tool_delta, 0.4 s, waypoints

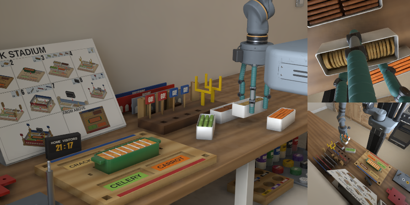R 312 394 1384, 0 100 0, 29 0 96, 68. Base. Camera 456, 0 27 96, 100 0 0

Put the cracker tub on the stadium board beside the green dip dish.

R556427464500500500498 B500500500
